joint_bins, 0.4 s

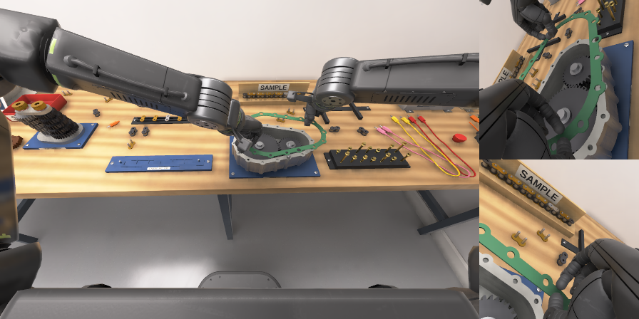R joints 119 46 -122 113 66 -68 88, 545 -202 990, -1 0 -100, 96 -27 -1, 0, tips 15 30 90, 15 48 91, 5 37 58, -8 34 52, -18 33 47. L joints 120 25 -117 120 72 -42 63, 444 -26 988, 0 1 -100, -72 69 1, 2, tips 14 -26 91, 16 -44 92, 5 -37 59, -8 -34 52, -18 -33 47. Torso joints 688. Base. Head 0 53. Camera 128 -1 1350, 60 0 -80, 0 -100 0

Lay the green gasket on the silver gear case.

116 120 128 120 118 136 132 0 128 128 128 128 128 128 128 128 128 128 128 128 128 128 128 118 131 123 128 110 128 136 0 128 128 128 128 128 128 128 128 128 128 128 128 128 128 128 128 128 128 128 128 128
